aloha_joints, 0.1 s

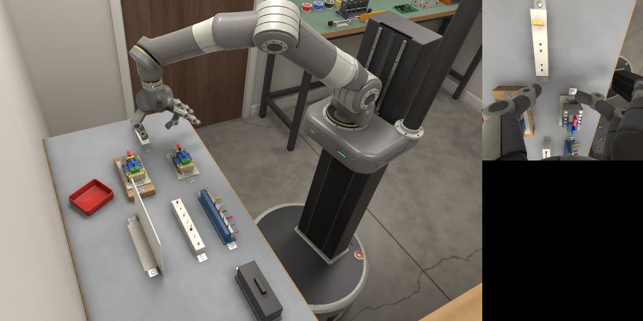R joints 7 49 -46 89 17 72 108, 526 -371 975, -5 1 -100, -98 19 5, 60, tips 0 -52 176, 30 125 157, 0 31 160, -30 124 157. Torso joints 809. Camera 983 539 1831, -49 -53 -70, -79 61 9
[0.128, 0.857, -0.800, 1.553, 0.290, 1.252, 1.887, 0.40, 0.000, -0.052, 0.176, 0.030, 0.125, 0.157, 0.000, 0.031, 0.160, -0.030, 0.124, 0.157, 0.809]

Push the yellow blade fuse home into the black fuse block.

[0.188, 0.894, -0.784, 1.488, 0.305, 1.263, 1.860, 0.26, 0.000, -0.040, 0.164, 0.030, 0.125, 0.157, 0.000, 0.020, 0.161, -0.030, 0.124, 0.157, 0.809]
